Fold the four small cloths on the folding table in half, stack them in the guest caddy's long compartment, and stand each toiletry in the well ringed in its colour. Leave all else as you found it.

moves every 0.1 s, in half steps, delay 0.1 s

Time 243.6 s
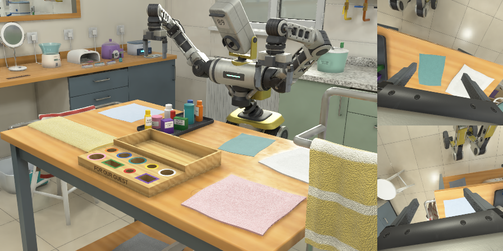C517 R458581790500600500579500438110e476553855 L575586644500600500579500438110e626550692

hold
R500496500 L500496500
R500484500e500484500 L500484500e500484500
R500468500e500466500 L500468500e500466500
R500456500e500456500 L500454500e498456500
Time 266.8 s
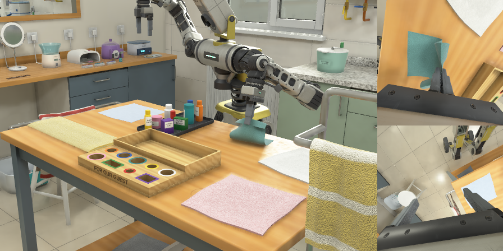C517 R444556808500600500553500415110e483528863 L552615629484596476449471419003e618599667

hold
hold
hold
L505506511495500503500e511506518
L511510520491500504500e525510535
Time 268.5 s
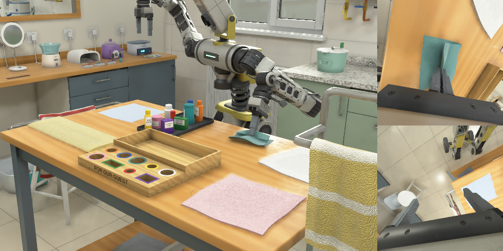C517 R444556808500600500553500415110e483528863 L557628637474588459453452426003e626614694

hold
L500496500500500500517
L500492500502500500540
L500488502507500496538
L500484502512500491527
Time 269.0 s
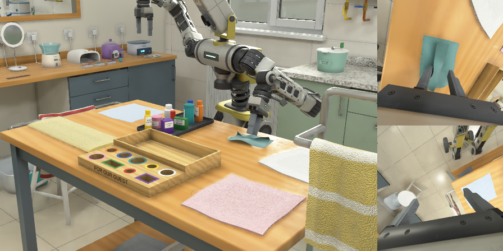C517 R444556808500600500553500415110e483528863 L557627637475588461453453425045e626613693

L500478500518500487500
L500468498521500487510
L498452492525500486500e486432419
L491436490527500483500e481414412
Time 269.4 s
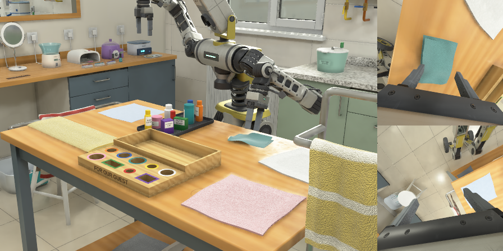C517 R444556808500600500553500415110e483528863 L557621637483595474449469420075e623607680

L480428493527500483500
L470428495527500483500e451412419
L468440497521500487500e461416442
L470454503514500490500e468430461
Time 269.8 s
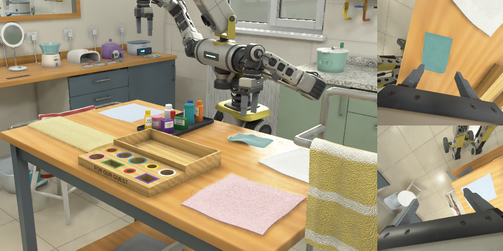C517 R444556808500600500553500415110e483528863 L552605636496600494447493416075e616587661

L472464505509500494500e475448473
L482480502506500499500e486470485
hold
hold
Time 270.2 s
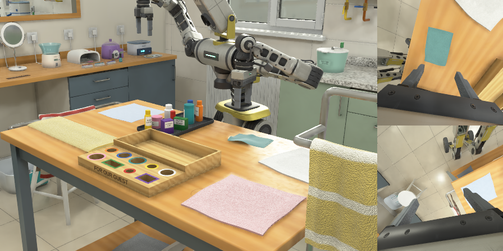C517 R444556808500600500553500415110e482527863 L548599636500600501447500415075e610576655

hold
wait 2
R498500500
R497502505496502501500
R492506510494504499500
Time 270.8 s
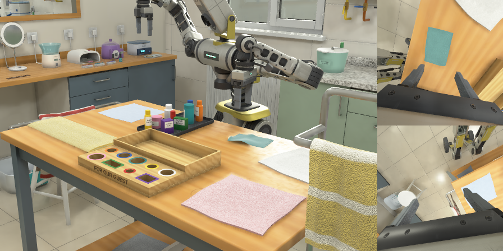C517 R444556808500600500553500415110e482527863 L548599636500600500447500415075e610576655

R489510513489506498500
R485512514487508499500
R481516517485510499500
R478520518484510500500
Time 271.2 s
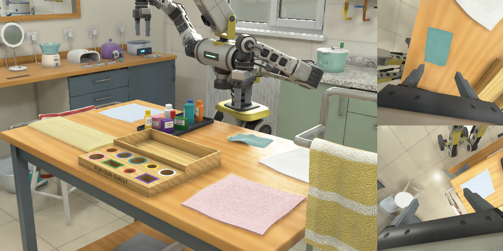C517 R441558811500600491548492413110e481533867 L548599636499600500447500415075e610576655

R475524516481510498500e492550525
R474530511479510497500
R470536505478508495500
R467540498476506495500
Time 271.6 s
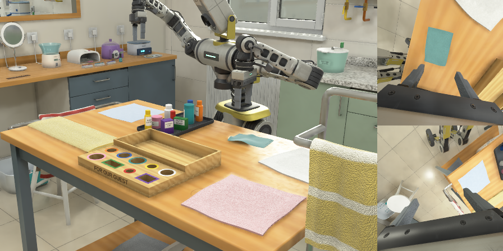C517 R435564814501597476541477412110e479545872 L548599636499600500447500415075e610576655

R466542486476506494500
R467544473478504493500e460578497
R467546459478500493500e452578487
R469544442480496495500e444576473
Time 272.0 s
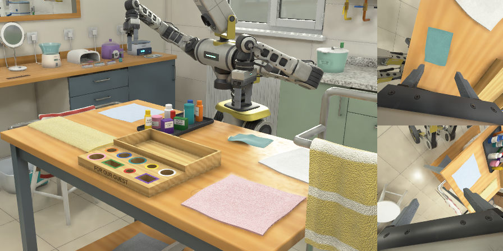C517 R428574810504591458537460416110e471562874 L548599636499600500447500415075e610576655

R472538427483492496500e439570459
R478532411485490496500e436562448
R485526397486488495500e435544438
R492528393492484494500e438532431
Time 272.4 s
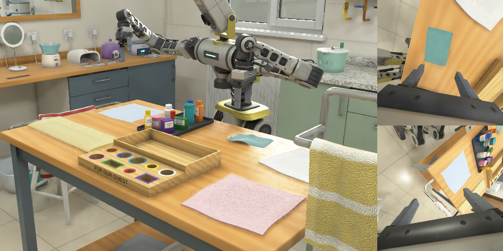C517 R422582795510585448539448424110e458577865 L548599636499600500447500415075e610575655

R497534402500482492500e447516433
R501538411504482493500e456506437
R506540416509482496500e460498436
R511538417512482499500e464490437
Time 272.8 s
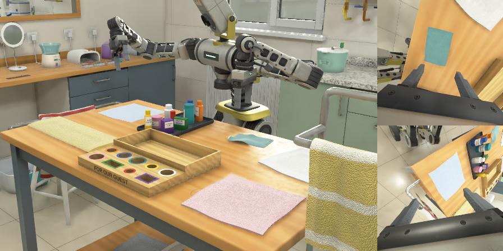C517 R421590771523583450547445431110e445582850 L548599636500600500447500415075e610576655

R512536423513484503500e469480440
R512534429516484506500e473474441
R512532437519484510500e477472440
R511530444519486512500e479468439
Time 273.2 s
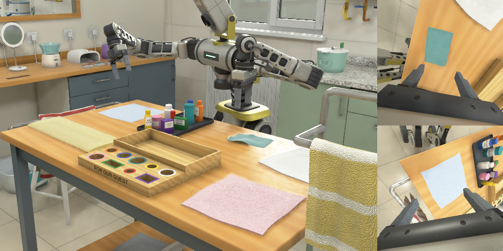C517 R424598754527589464558455432110e438578836 L548599636500600500447500415075e610576655

R507528453520486514500e486466444 Le498502499
R503524460518488516500e489466447 L500500500
R500520467519490518500e495462454 Le500498500
R496520476517490519500e498462459
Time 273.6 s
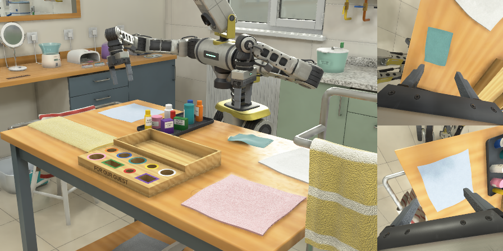C517 R425604744519596481568473432110e434571822 L548599636499600500447500415075e610575655

R493514481516492517500e500470465
R492508485514494515500e501472469
R491510490512496514500e502474475
R492508492511496512500e504478481
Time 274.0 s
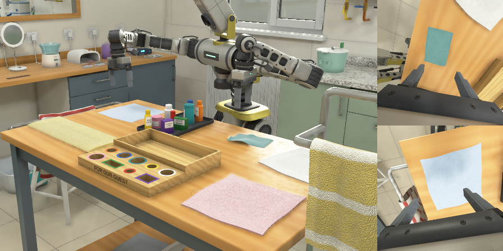C517 R424607740509599492574488434110e434563814 L548599636499600500447500415075e610575655

R492502494509496510500e504480481
R493502498506498509500e503486487
hold
R498500499500500502500
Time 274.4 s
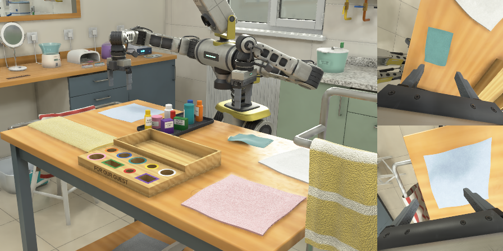C517 R422608739501600500576500436110e435559810 L548599636500600500447500415075e610576655

hold
hold
R500504500500500500488
R500522500
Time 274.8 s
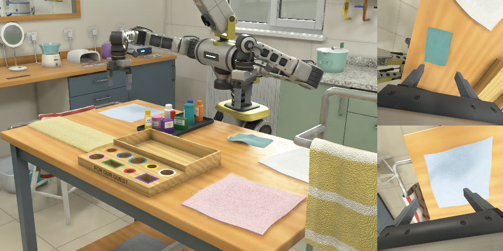C517 R422608738500600500576500436110e435559809 L548599636500600500447500415075e610576655

R500540500500500500484
R500552502
R500556502500500500489
R500554500
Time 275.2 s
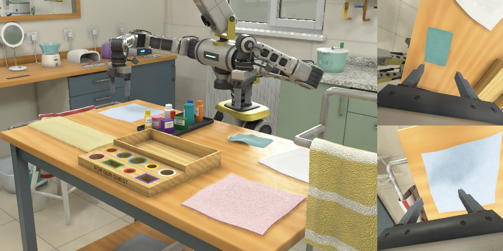C517 R422615739500600500577500436086e434562810 L548599636500600500447500415075e610576655

R500548500
R502528500
hold
R500500500
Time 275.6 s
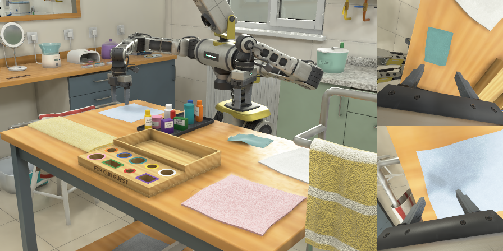C517 R422625739500600500577500436075e434567810 L548599636500600500447500415075e610576655

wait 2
R500516500
R500532500
R500532500
R500522500e500502500
